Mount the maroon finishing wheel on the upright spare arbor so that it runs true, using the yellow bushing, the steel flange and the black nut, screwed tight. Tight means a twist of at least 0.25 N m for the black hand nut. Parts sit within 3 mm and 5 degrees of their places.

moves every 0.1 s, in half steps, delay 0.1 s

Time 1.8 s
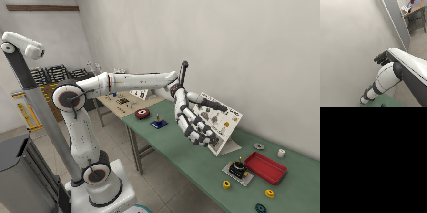C526 R543572357580534450444508417136t521485675i530648677m506649678r482650673l460647646e416543373

hold
R499500498 B502497500
B508489500
B516478500
B524469500
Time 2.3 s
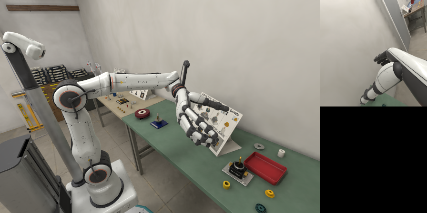C526 R546572355580533450444508417136t521485675i530648677m506649678r482650673l460647646e418543372

B530461501
B535455501
B537452500
B537452500
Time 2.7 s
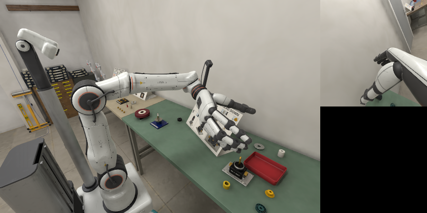C526 R571572346580534450444508417136t521485675i530648677m506649678r482650673l460647646e444543362

B535453501
B531458501
B526465500
B521473500
